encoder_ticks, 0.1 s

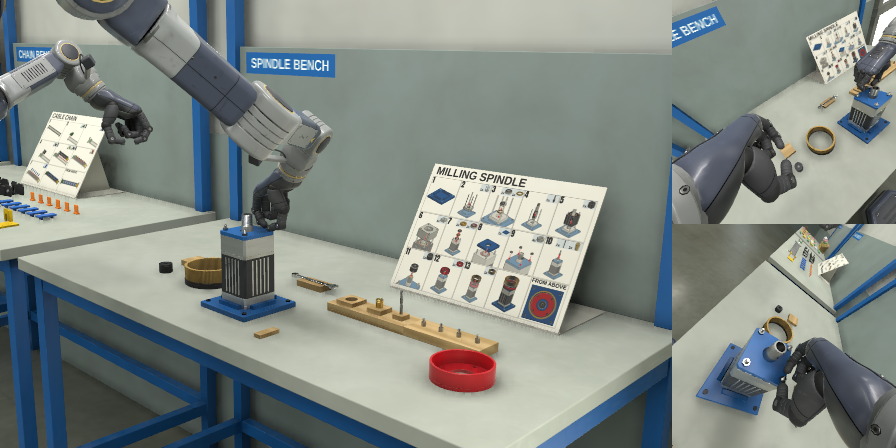R joints 19 51 -71 50 83 -59 -67, 544 -30 1010, 0 0 -100, 12 99 0, 6, tips 17 32 106, 18 63 107, 7 43 74, -10 41 66, -21 39 59. L joints 76 38 -52 89 66 -86 -21, 462 352 1152, -8 -33 -94, -97 25 -1, 8, tips 18 -30 106, 18 -64 108, 6 -44 74, -10 -40 66, -21 -39 59. Torso joints 842. Base. Camera -478 -1222 1382, 70 68 -22, 70 -71 1
2263,2628,1240,2616,2998,1377,1283,6,17,32,106,18,63,107,7,43,74,-10,41,66,-21,39,59,2917,2482,1453,3056,2793,1070,1805,8,18,-30,106,18,-64,108,6,-44,74,-10,-40,66,-21,-39,59,842,0,0,2048

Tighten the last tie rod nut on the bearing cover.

2262,2628,1241,2614,2998,1377,1281,6,17,32,106,18,62,107,7,44,74,-10,40,66,-21,39,59,2916,2482,1454,3055,2794,1071,1805,9,18,-31,107,17,-64,108,6,-44,74,-10,-40,65,-21,-39,59,842,0,0,2048
